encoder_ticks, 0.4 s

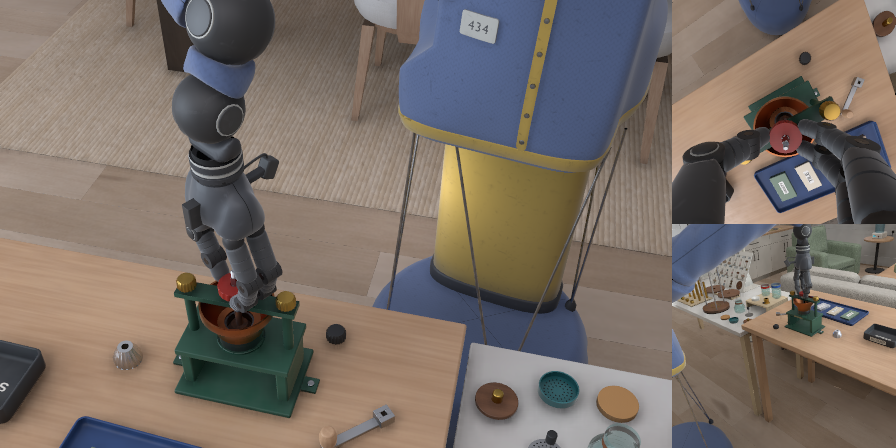R joints 126 34 -121 108 -72 26 92, 738 -190 189, -1 1 -100, 38 92 0, 33, tips 0 -28 176, 15 27 178, -15 28 178. Torso joints 525. Camera 1332 227 925, -68 -31 -67, -41 91 0
3485,2434,671,3272,1225,2339,3095,33,0,-28,176,15,27,178,-15,28,178,525

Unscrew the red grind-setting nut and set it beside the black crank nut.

3514,2418,627,3273,1264,2353,2597,19,0,-15,172,15,17,175,-15,17,175,525
